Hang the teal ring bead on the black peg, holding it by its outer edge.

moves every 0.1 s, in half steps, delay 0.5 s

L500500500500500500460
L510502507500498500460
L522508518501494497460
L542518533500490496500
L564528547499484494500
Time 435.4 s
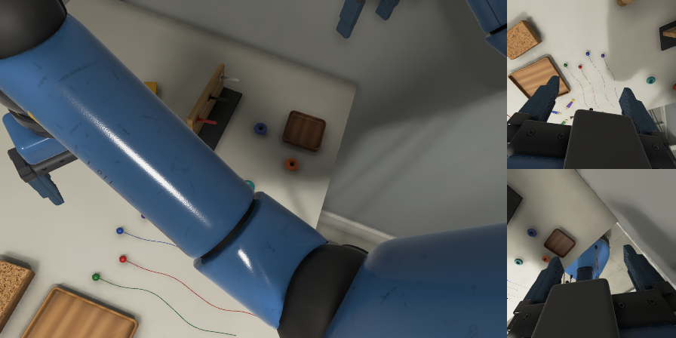C561 R566604388500600500582500558094e616568330 L464604303500600500582500558094e526569259

L579536551499480494500
L585538551500480491500
L587542545498480490460
L587548541497478488500
L586552533495476489500
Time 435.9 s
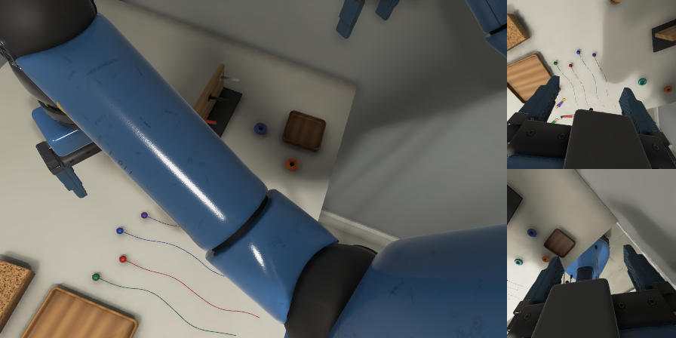C561 R566604388500600500582500558094e616568330 L471607309502600500578498562094e528570260

L585556526493476490500
L584562518492474488500
L579568514490474487500
L570570507490474489500
L557566500490476489500
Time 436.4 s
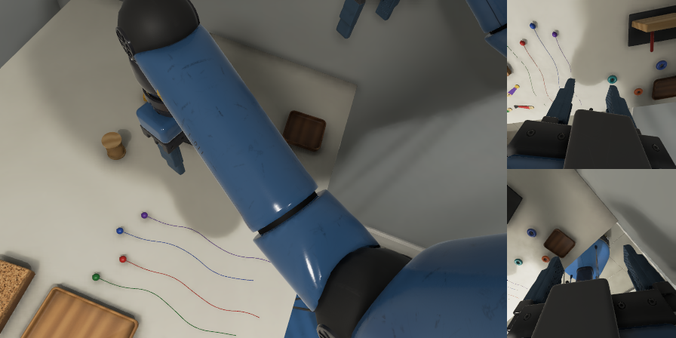C561 R566604388500600500582500558094e616568330 L494619322511599498563495577050e535571260

L540554495491482491500
L522534496496488495500
L510518498497494499500
L504506498499498498500
hold
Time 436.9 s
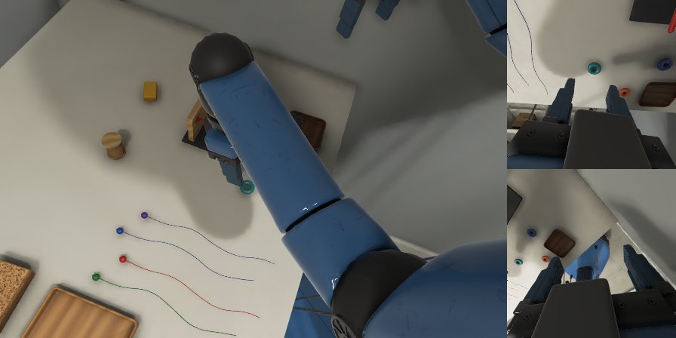C561 R566604388500600500582500558094e616568330 L516637325522597492543498590050e539571259

hold
L500502500
L501516502
L501530502
L500538500
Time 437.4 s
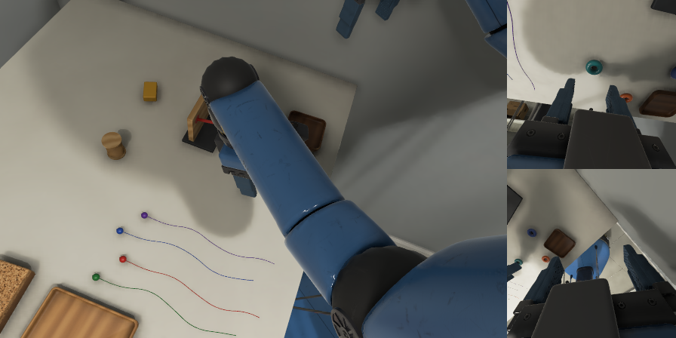C561 R566604388500600500582500558094e616568330 L520644325526596490535500594050e539571260

L500538500
L500526500
L500514500
L500506500
hold
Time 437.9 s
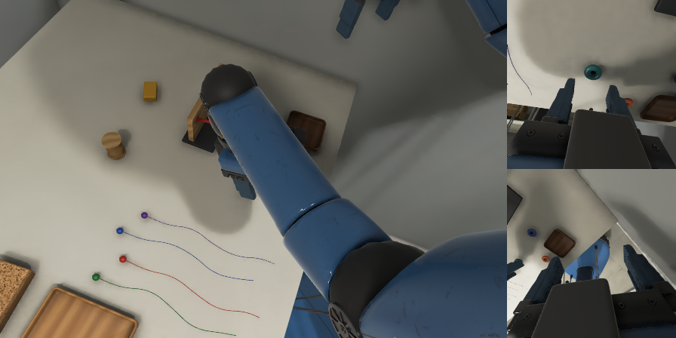C561 R566604388500600500582500558094e616568330 L520649325526596490535500594050e539571261

hold
L500500500500500500460
L500500500500500500460
L500500500500500500460
L499500498500500500460
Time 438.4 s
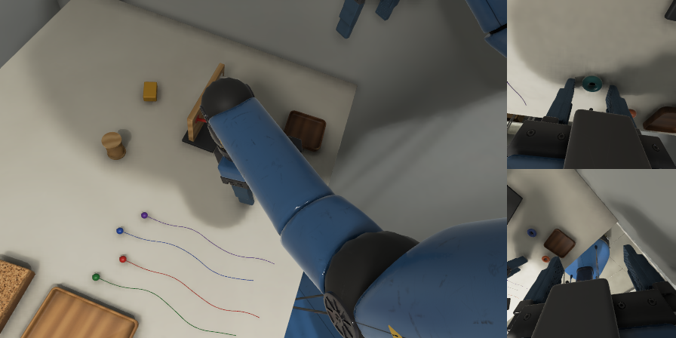C561 R566604388500600500582500558094e616568330 L520654325526596490535500594050e538571263

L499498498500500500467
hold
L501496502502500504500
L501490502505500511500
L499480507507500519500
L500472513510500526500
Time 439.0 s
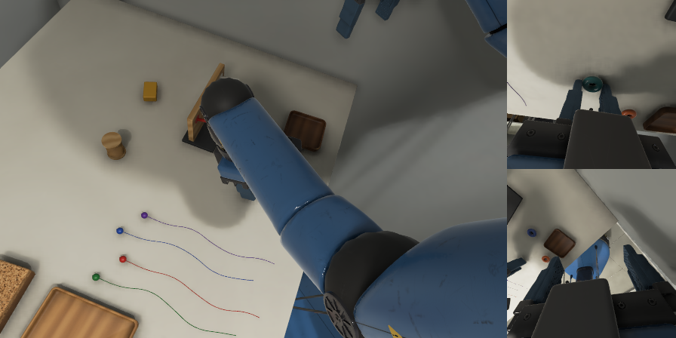C561 R566604388500600500582500558094e616568330 L520654325526596490535500594029e538571263

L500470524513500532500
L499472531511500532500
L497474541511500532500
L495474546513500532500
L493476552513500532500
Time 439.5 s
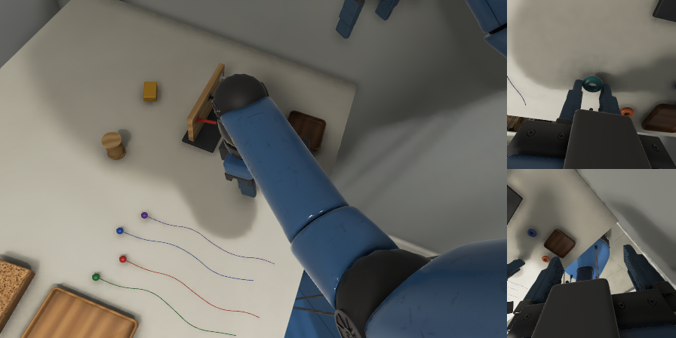C561 R566604388500600500582500558094e616568330 L520651326516599494535500594029e540571259

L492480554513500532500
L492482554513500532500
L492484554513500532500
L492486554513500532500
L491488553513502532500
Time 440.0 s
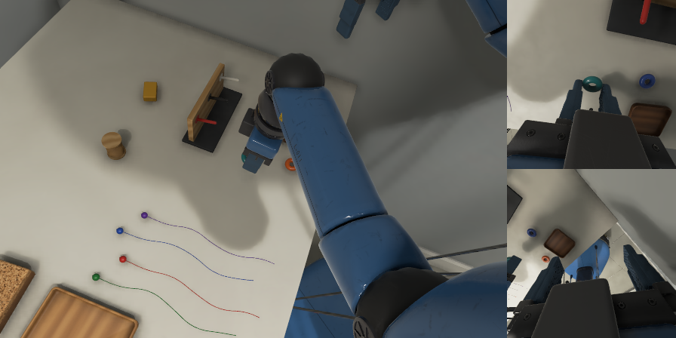C561 R566604388500600500582500558094e616568330 L519644336485599505535500594029e544572256

L490490549513502532500
L488494541513500532500
L487496533513500532500
L487498528512500530500
L489500518509500524500
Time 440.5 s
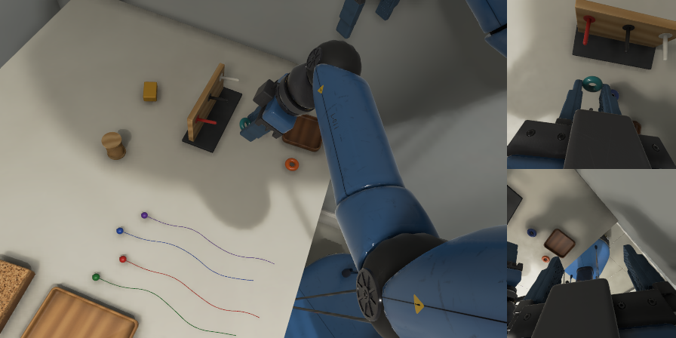C561 R566604388500600500582500558094e616568330 L517639352456588516535500594029e546571263

L493500508508500516500
L497500504505502511500
hold
L500498500500500500500
hold
